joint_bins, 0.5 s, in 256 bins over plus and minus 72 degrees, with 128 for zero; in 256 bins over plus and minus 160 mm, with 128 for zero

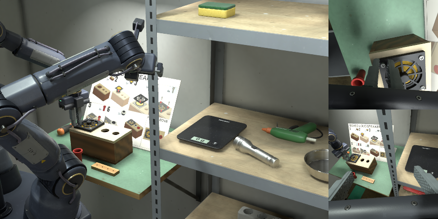R joints 5 -37 -10 105 23 70 128, 298 -283 480, 72 48 -50, 51 -86 -9, 110. L joints 10 32 17 97 -35 58 -75, 480 218 123, 1 0 -100, 98 -17 1, 14. Torso joints 479. Base. Camera -610 -1095 876, 72 57 -39, 62 -79 -2

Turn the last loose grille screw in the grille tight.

128 128 128 128 128 128 128 255 112 127 106 128 141 123 224 32 128 128 128 128
